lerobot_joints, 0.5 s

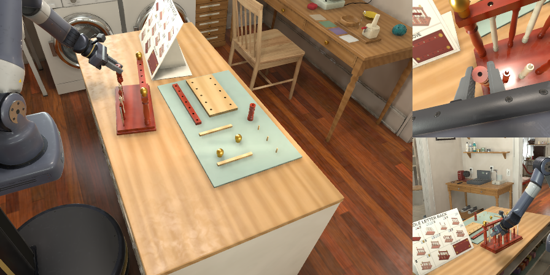R joints -55 43 98 -72 45 124, 453 305 125, 71 -16 -69, -21 -98 1, 22. Torso joints 575. Base. Camera 288 -871 891, 31 63 -71, 91 -40 4
{"j1.pos": -55.4, "j2.pos": 42.6, "j3.pos": 98.2, "j4.pos": -71.7, "j5.pos": 45.2, "j6.pos": 123.8, "grip.pos": 20, "t1.pos": 575.3, "forward.pos": 0.0, "left.pos": 0.0, "turn_left.pos": 0.0}

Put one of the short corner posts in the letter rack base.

{"j1.pos": -55.5, "j2.pos": 43.0, "j3.pos": 98.3, "j4.pos": -72.1, "j5.pos": 45.0, "j6.pos": 124.5, "grip.pos": 0, "t1.pos": 575.2, "forward.pos": 0.0, "left.pos": 0.1, "turn_left.pos": 0.0}
